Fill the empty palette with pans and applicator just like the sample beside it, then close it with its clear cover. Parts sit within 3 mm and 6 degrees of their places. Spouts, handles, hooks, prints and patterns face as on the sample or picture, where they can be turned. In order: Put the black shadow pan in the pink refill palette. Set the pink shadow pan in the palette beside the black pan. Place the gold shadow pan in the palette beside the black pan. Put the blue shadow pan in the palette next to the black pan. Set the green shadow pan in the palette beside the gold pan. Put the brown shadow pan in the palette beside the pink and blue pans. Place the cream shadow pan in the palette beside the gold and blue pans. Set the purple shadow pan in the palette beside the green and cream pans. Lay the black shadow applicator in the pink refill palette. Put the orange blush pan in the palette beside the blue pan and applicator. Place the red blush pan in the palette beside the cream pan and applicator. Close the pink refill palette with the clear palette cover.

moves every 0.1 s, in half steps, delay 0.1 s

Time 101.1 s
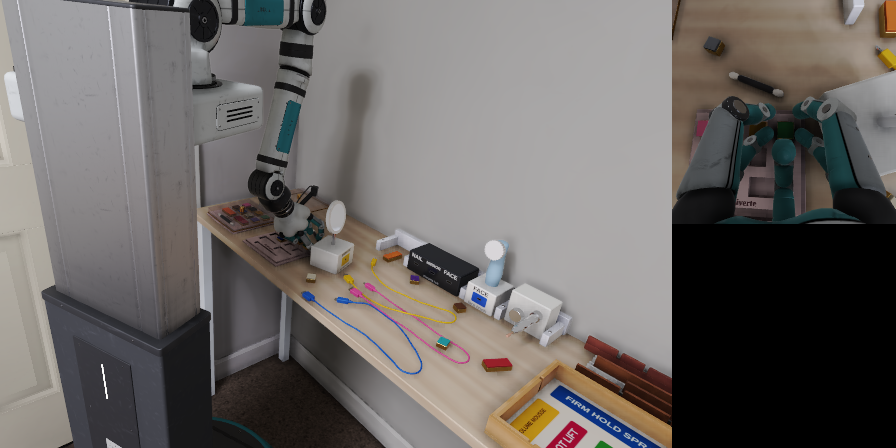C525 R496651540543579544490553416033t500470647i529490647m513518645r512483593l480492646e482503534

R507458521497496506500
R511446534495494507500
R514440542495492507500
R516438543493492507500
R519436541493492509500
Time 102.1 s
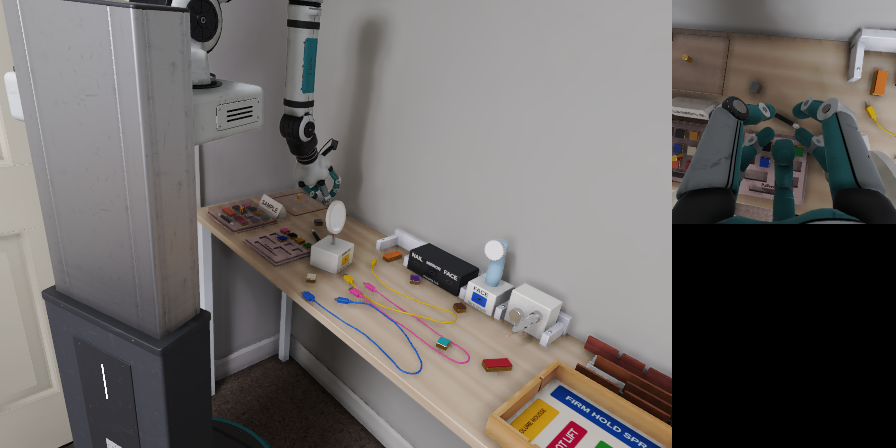C525 R503621557528587541495544410033t500470647i529490647m513518646r512483593l481494646e479466521

R547420478
R554422461500498502500
R556432447502500500500
R555444439502502498500
R552458432503504496500
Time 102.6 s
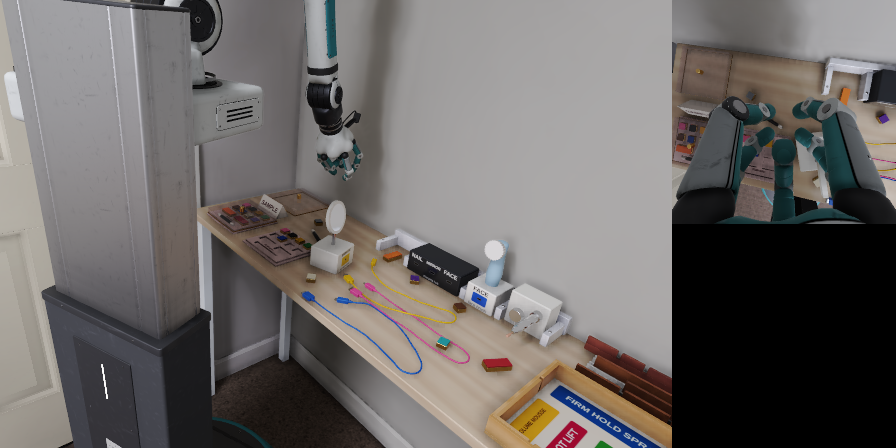C525 R516601550525588541497543410033t500470647i529490647m513518646r512483593l481494646e480448503

R552468430505506495500
R550480430505508495500
R550490428505510495500
R551502426503512492500
R553512424503514492500
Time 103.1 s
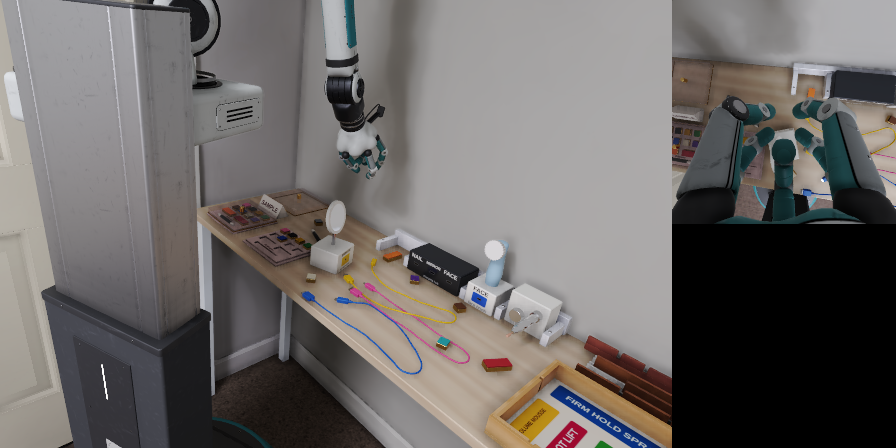C525 R530594532531585543494547412033t500470647i529490647m513518646r512483593l481494646e485443488

R555522423503516492500
R557530421503518490500
R559538423503520490500
R561544426503520490500
R562546428501520492500
